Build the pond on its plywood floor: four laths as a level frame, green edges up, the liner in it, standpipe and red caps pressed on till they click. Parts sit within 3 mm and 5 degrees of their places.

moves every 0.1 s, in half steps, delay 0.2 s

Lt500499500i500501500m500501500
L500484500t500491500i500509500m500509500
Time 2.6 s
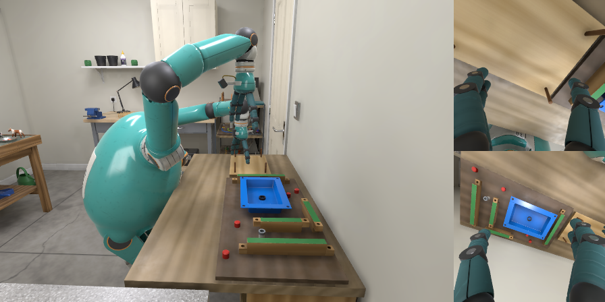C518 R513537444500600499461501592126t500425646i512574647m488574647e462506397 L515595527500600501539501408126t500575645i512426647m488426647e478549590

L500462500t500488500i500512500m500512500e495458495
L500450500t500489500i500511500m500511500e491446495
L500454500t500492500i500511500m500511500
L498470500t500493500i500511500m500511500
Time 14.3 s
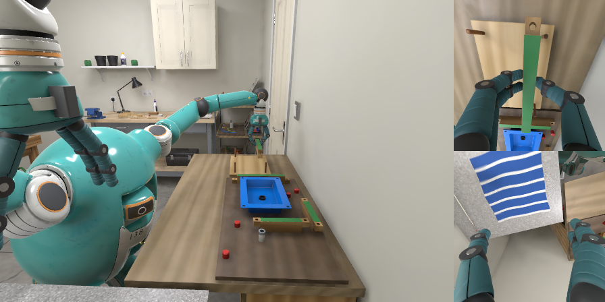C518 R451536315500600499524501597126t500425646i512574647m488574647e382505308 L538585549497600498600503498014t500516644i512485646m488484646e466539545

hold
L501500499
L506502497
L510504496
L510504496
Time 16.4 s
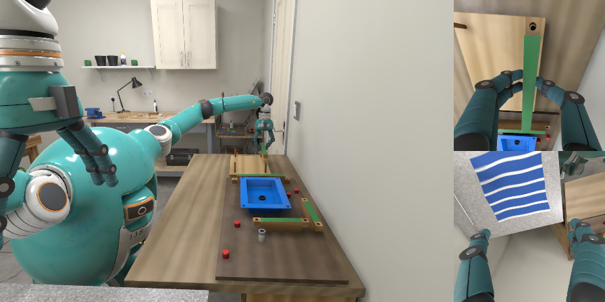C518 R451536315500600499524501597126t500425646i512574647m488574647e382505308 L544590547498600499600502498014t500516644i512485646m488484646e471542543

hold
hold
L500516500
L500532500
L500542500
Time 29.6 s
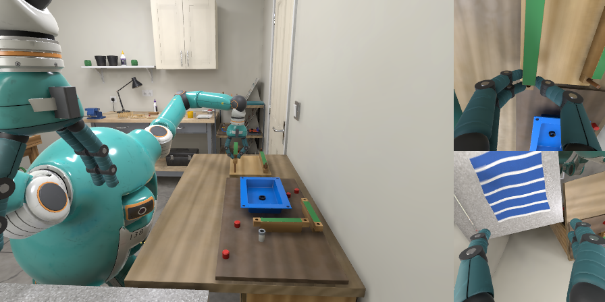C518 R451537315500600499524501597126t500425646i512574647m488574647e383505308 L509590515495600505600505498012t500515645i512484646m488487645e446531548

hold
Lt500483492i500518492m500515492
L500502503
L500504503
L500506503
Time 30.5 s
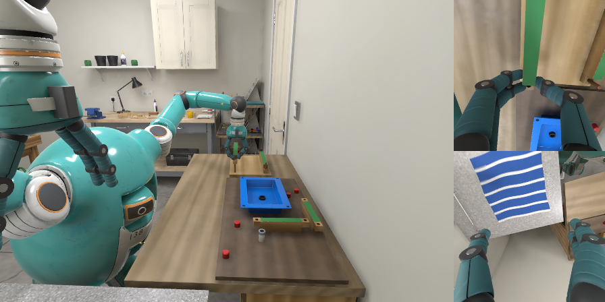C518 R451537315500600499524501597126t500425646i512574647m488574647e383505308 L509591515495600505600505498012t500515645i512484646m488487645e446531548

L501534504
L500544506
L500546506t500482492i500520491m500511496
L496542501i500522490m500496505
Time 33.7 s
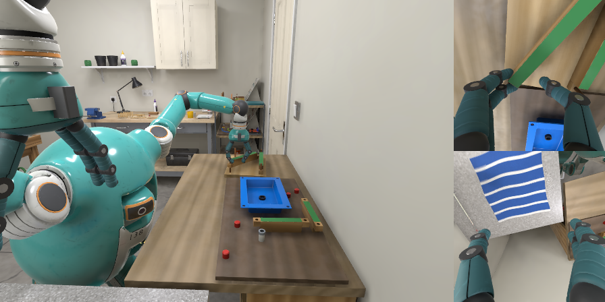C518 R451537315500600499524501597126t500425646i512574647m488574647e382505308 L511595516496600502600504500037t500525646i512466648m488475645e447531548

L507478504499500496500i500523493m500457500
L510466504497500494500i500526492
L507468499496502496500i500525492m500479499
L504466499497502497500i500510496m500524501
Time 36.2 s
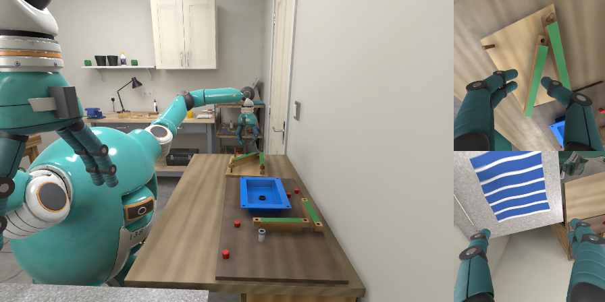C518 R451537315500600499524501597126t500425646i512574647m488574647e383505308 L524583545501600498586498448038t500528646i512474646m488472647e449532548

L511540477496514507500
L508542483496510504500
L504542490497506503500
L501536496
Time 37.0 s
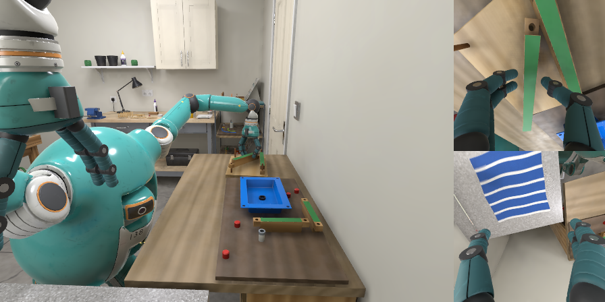C518 R451537315500600499524501597126t500425646i512574647m488574647e383505308 L526598540495600494579501439038t500528646i512474646m488472647e455535547

Lt500496500i500503500m500505499
Lt500488500i500511500m500513499
Lt500488500m500513500
Lt500492500m500507500
Lt500494498i500505499m500505499
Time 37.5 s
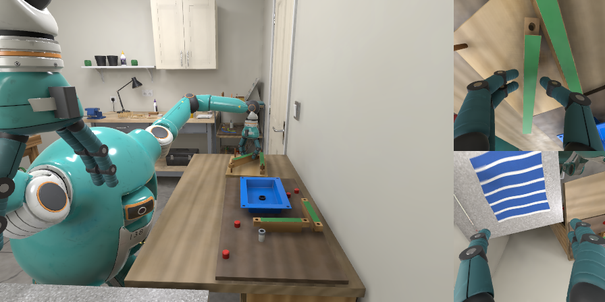C518 R451537315500600499524501597126t500425646i512574647m488574647e383505308 L526598540495600494579501439021t500519646i512481646m488482647e455535547

Lt500486494i500510497m500510496
Lt500478489i500516494m500517493
Lt500478489i500516493m500517492
Lt500478490i500517493m500519493
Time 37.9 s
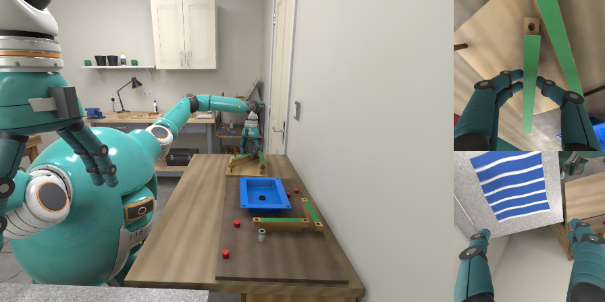C518 R451537315500600499524501597126t500425646i512574647m488574647e383505308 L526598540495600494579501439015t500516645i512484646m488484647e455535547

Lt500479490i500518493m500519492
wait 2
L499492501501500499500
L496484501506498497500
L494480500507496496500
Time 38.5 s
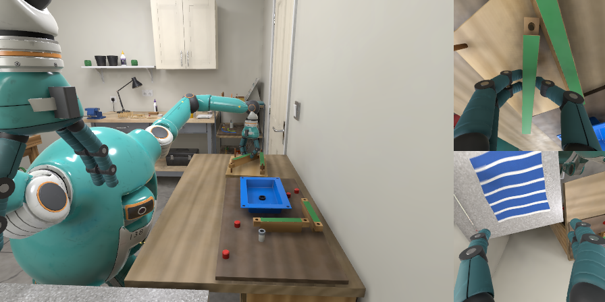C518 R451537315500600499524501597126t500425646i512574647m488574647e383505308 L526598540495600494579501439014t500515644i512484646m488484646e454535547

L494480500507496496500
L494478503504494499500e489500503
L493476504501494499500e490502504
L492476506500492500500
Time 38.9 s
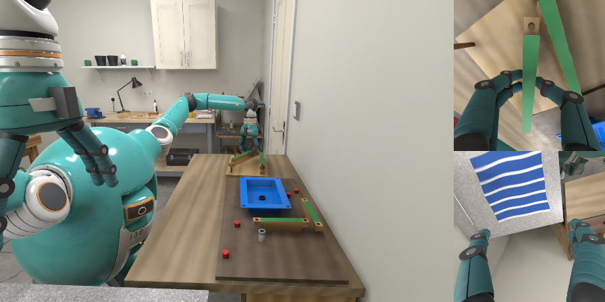C518 R451537315500600499524501597126t500425646i512574647m488574647e382505308 L525593540498600500581501442014t500515644i512484646m488484646e452534548

L490476507500492500500
L490476507500490500500
L489478509500486500500
L486486511501478501500
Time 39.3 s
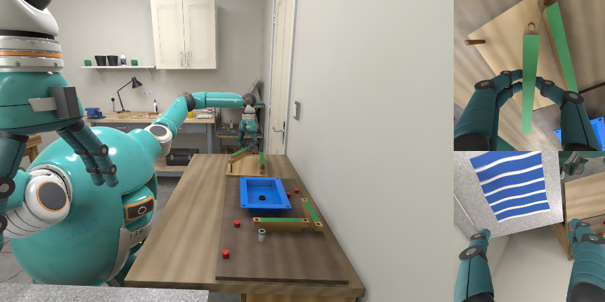C518 R451537315500600499524501597126t500425646i512574647m488574647e382505308 L523588542499600500585501447014t500515644i512484646m488484646e449533548

L482494516501472501500
L480500520500466500500
L479502521500464500500
L480500520500466500500
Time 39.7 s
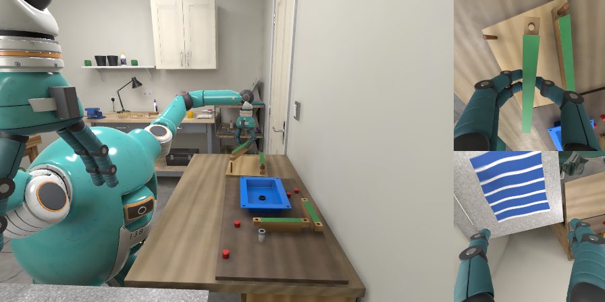C518 R451537315500600499524501597126t500425646i512574647m488574647e382505308 L519586545498600500594501465014t500515644i512484646m488484646e446532548

L483500517500470500500
L486500514500478500500
L490500507500486500500
L496500504
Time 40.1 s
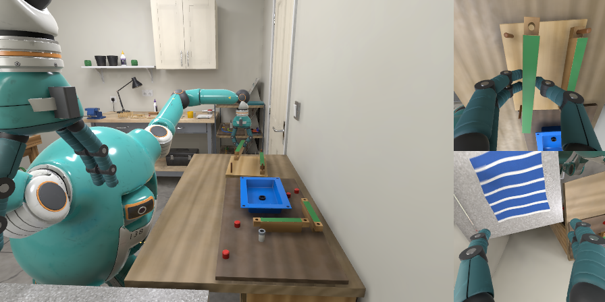C518 R451537315500600499524501597126t500425646i512574647m488574647e382505308 L516587549499600500599501486014t500515644i512484646m488484646e442530548

L499500501500498500500
hold
hold
hold
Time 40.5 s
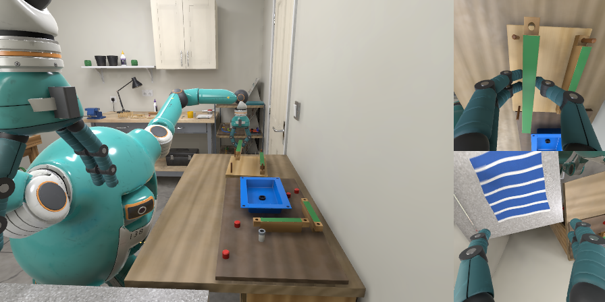C518 R451537315500600499524501597126t500425646i512574647m488574647e382505308 L515587549499600500599501489014t500515644i512484646m488484646e441530548

L499500499
L494500497
L489502497
L489502497t500480491i500518492
L489500497
L490500496
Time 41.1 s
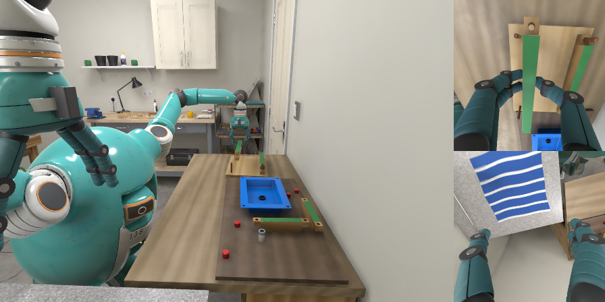C518 R451537315500600499524501597126t500425646i512574647m488574647e382505308 L513587549499600500599501489014t500515644i512484646m488484646e439529548

L489502497
L489502497499498501500
L489502497
L490502496
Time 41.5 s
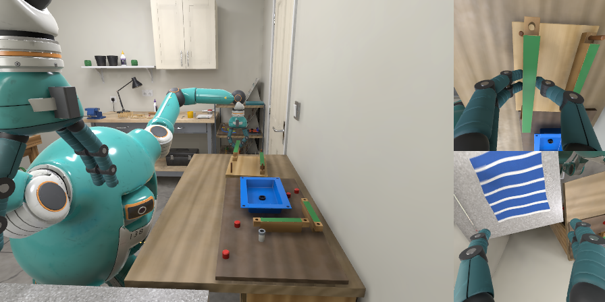C518 R451537315500600499524501597126t500425646i512574647m488574647e382505308 L511587548499600500599501489014t500515645i512484646m488484646e437528548

L492502497
L490502499
L490502496
L492504497
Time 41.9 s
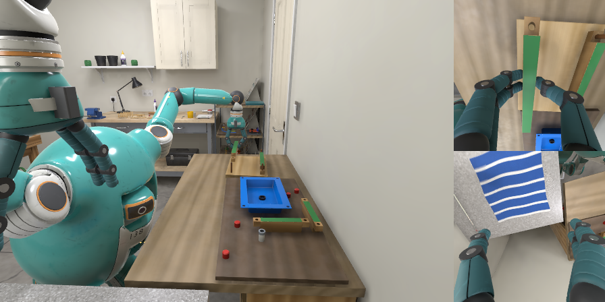C518 R451537315500600499524501597126t500425646i512574647m488574647e382505308 L509588547498600499599502490014t500515645i512484646m488484646e435528548

L496508499499500499500
L497510500
L500510500
L500510500e503508503
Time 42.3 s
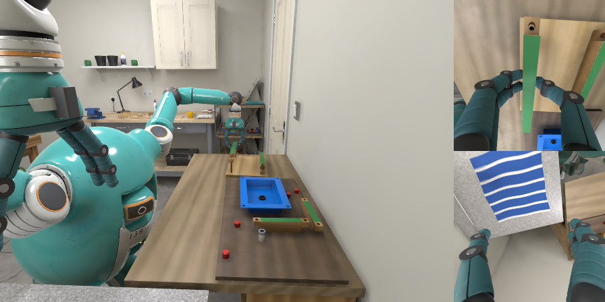C518 R451537315500600499524501597126t500425646i512574647m488574647e382505308 L508589547499600499599501490014t500515645i512484646m488484646e433527547

L500508500
hold
hold
hold
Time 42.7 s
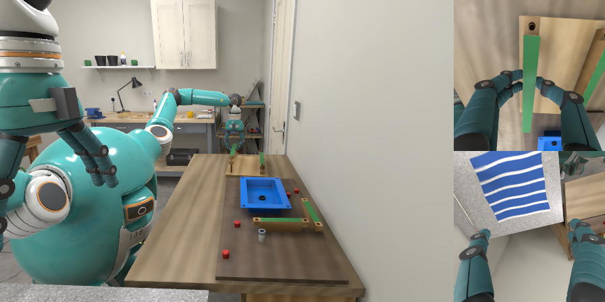C518 R451537315500600499524501597126t500425646i512574647m488574647e383505308 L508591547499600499599501490014t500515645i512484646m488484646e434528548

L499516501
L499532501
L500542500
L499542501
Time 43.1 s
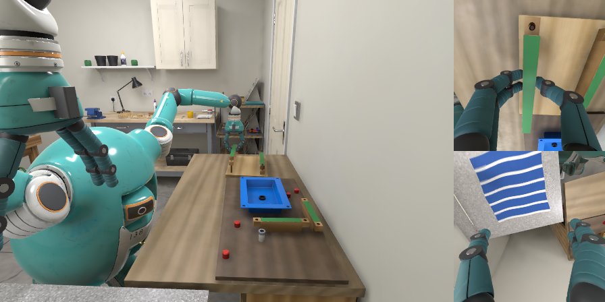C518 R451537315500600499524501597126t500425646i512574647m488574647e382505308 L507595547499600499599501490014t500515645i512484646m488484646e434528548

L497534500
L497522500t500485494i500513495m500514494
L497512500t500495498i500505498m500505498
Lt500501500i500499500m500499500
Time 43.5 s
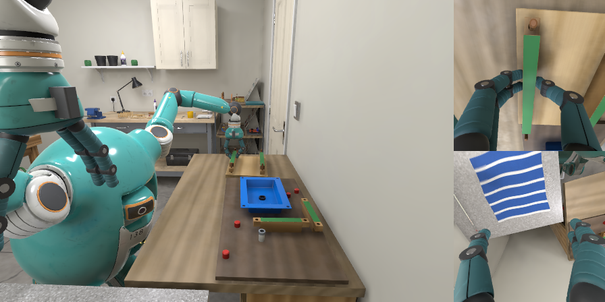C518 R451537315500600499524501597126t500425646i512574647m488574647e383505308 L507602547499600499599501490014t500516645i512484646m488484646e434528548

Lt500502500i500498500m500498500
Lt500502500i500496500m500496500
L500500500t500503500i500495500m500495500
Lt500505500m500495500
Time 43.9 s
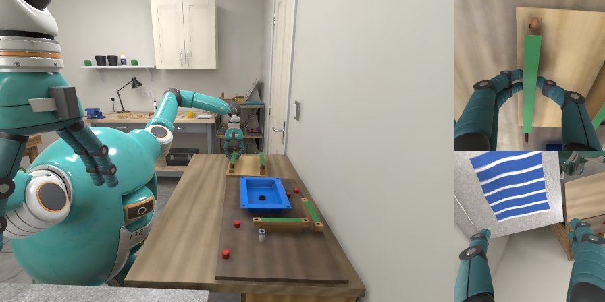C518 R451537315500600499524501597126t500425646i512574647m488574647e383505308 L507602547499600499599501490019t500519645i512482646m488482646e434528548

Lt500505500
Lt500503500i500498500
hold
hold
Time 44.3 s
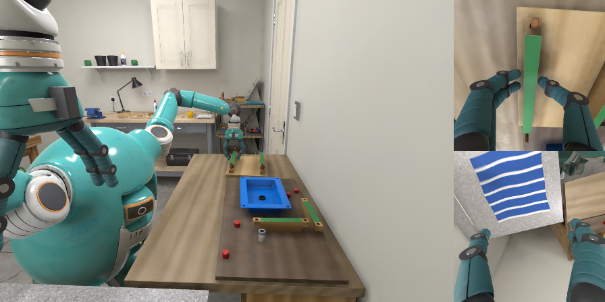C518 R451537315500600499524501597126t500425646i512574647m488574647e383505308 L507602547499600499599501490029t500524645i512477646m488477646e434528548

hold
L500476500t500504500i500496500m500496500
L501454493500502500500
L508444463500512500500m500496500
L515448431500520500500e517508503
L522466409500526500500e531514506
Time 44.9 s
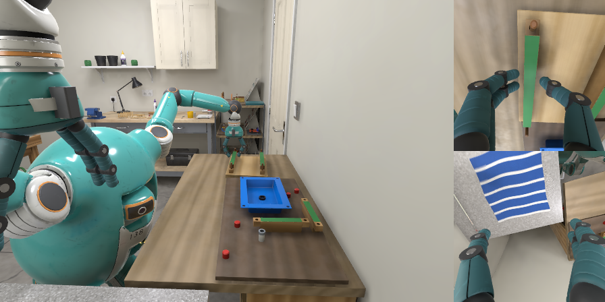C518 R451537315500600499524501597126t500425646i512574647m488574647e383505308 L507596546499600499599501488035t500527645i512474646m488474647e434528548

L524484402500530500500
L524494399500532500500
L524498399500530500500
L524500399500530500500
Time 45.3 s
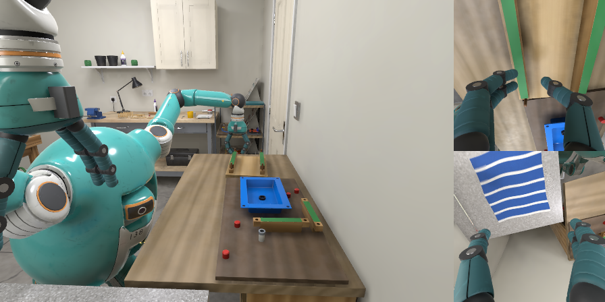C518 R451537315500600499524501597126t500425646i512574647m488574647e383505308 L513589523499600500594501465037t500528645i512474646m488473647e442530548

L522500398499532501500
L524500397499532501500
L525500398499530499500
L524500399499530499500
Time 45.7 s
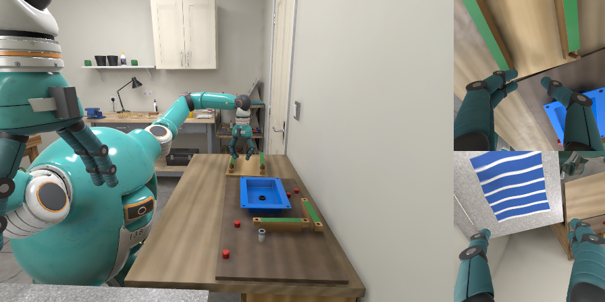C518 R451537315500600499524501597126t500425646i512574647m488574647e383505308 L517589504498600500585501447037t500528645i512474646m488473647e459536546

L524500399500530500500
L525502398500530500500e592526453
L525500398499530499500
L524500397499532499500
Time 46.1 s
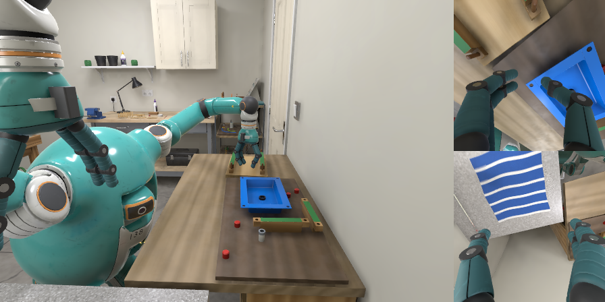C518 R451537315500600499524501597126t500425646i512574647m488574647e382505308 L523589479499600500569501427037t500528645i512474646m488473647e479542538

L522502398500532500500
L524500399500530500500
L524500399500530500500
L522500398499530499500e558504413
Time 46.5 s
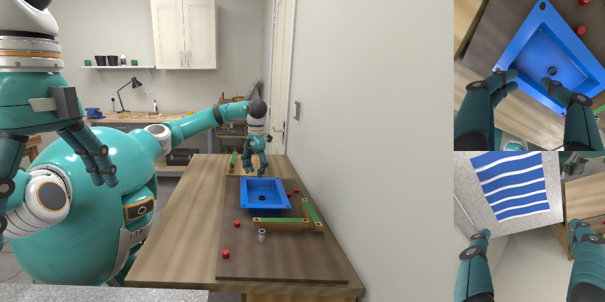C518 R451537315500600499524501597126t500425646i512574647m488574647e382505308 L528589457499600500550501413037t500528645i512474646m488473647e496547523

L524500399499530499500
L525500398499532499500
L524502399500532500500e535488405
L524500399500530500500e526482405
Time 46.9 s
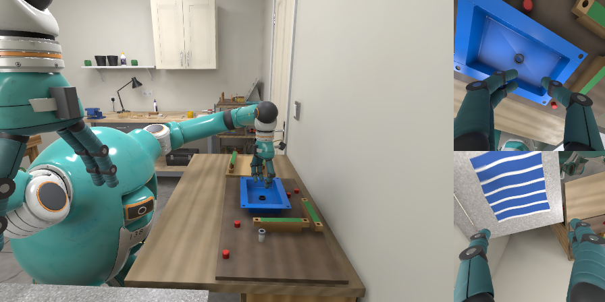C518 R451537315500600499524501597126t500425646i512574647m488574647e382505308 L533589435499600500529501404037t500528645i512474646m488473647e508549503

L522500398499530499500e522494404
L521508405499528499500e517504407
L521512416499526499500
L514516443499518499500
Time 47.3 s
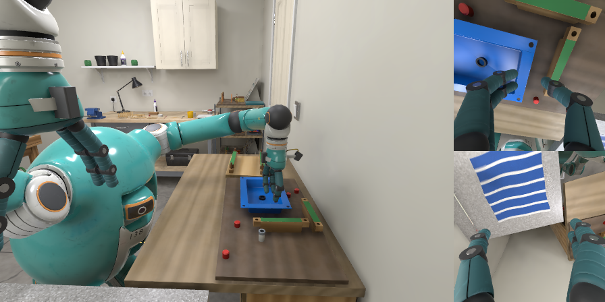C518 R451537315500600499524501597126t500425646i512574647m488574647e383505308 L537590414499600501507501400037t500528645i512474646m488473647e512547482

L506524472499508499500
L503516492
L501506499
hold
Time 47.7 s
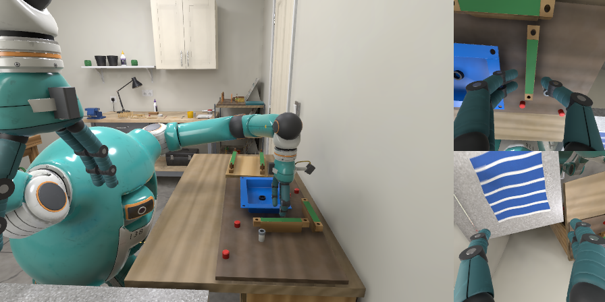C518 R451537315500600499524501597126t500425646i512574647m488574647e382505308 L539594405499600501498500400037t500528645i512474646m488473647e513549474

hold
hold
hold
L500514500
L500528500501502499500
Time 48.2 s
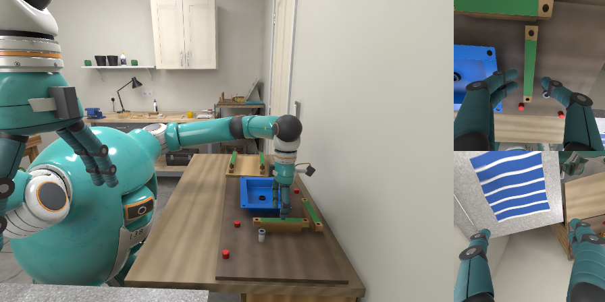C518 R451537315500600499524501597126t500425646i512574647m488574647e382505308 L539594405499600500498500400037t500528645i512474646m488473647e513549474

L499536501
L497536500
L500532500
L501524499
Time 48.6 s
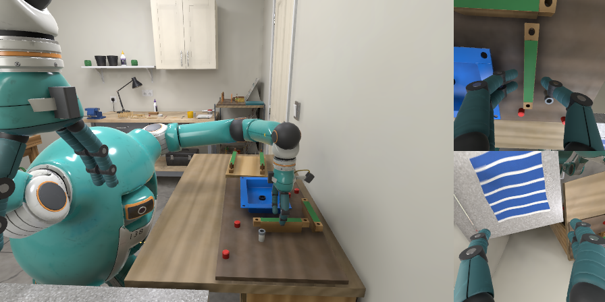C518 R451537315500600499524501597126t500425646i512574647m488574647e382505308 L539601405500600501497501400037t500528645i512474646m488473647e513552474

L500514500
hold
hold
Lt500496500i500503500m500504500
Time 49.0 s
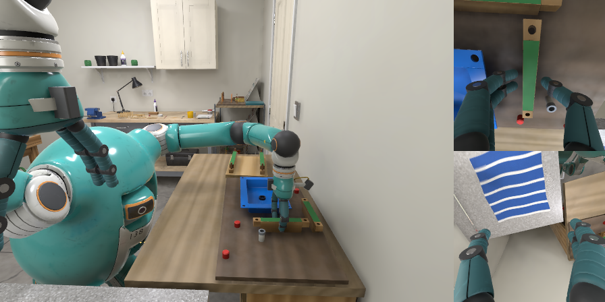C518 R451537315500600499524501597126t500425646i512574647m488574647e382505308 L539604405500600501497501400037t500528645i512474646m488473647e514554475

Lt500488500i500511500m500512500
Lm500512500
Lt500490500i500510500m500510500
Lt500494498i500504499m500505498
Lt500487494i500509497m500510496
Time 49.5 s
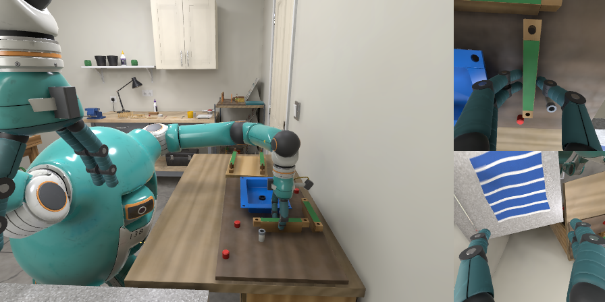C518 R451537315500600499524501597126t500425646i512574647m488574647e382505308 L539604405500600501497501400017t500518646i512483646m488483647e514554475

Lt500479490i500515494m500516493
Lt500479489i500516493m500517493
Lt500479490i500517493m500518493
hold
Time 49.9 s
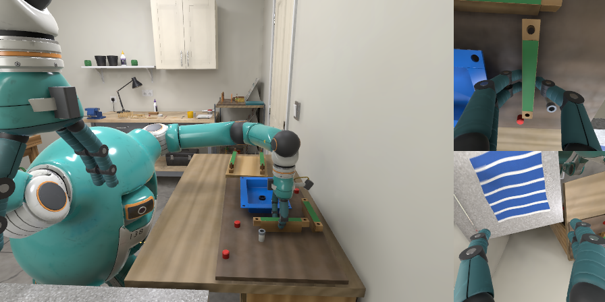C518 R451537315500600499524501597126t500425646i512574647m488574647e382505308 L539604405500600501497501400014t500515644i512484646m488484646e514554475

hold
L500476500i500517493
L499448504
L496428524
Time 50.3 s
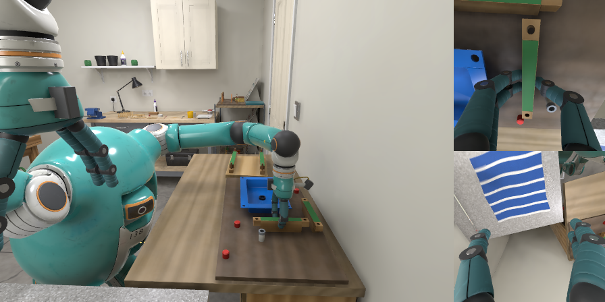C518 R452537315500600499524501597126t500425646i512574647m488574647e382505308 L539601405500600501497501400014t500515644i512484646m488484646e514553475

L492426551
L488442578501502501500
L485464595e479464592
L484486605501502501500e474472601
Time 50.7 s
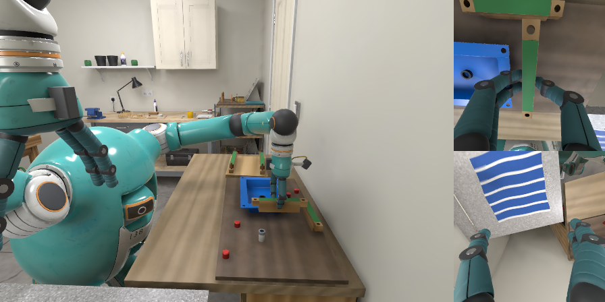C518 R451537315500600499524501597126t500425646i512574647m488574647e382505308 L538588415500600501497501400014t500515644i512484646m488484646e512546483

L482494606501502501500e468486601
L481498605501502501500
L482498606501502501500
L482502606
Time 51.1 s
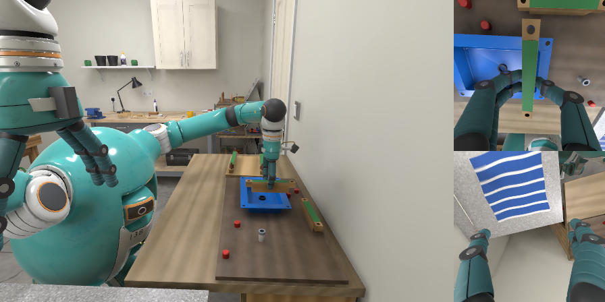C518 R451537315500600499524501597126t500425646i512574647m488574647e382505308 L533586441500600501495501400014t500515644i512484646m488484646e505542505

L484500605501502501500
L484500605503504500500
L484500608
L482500606
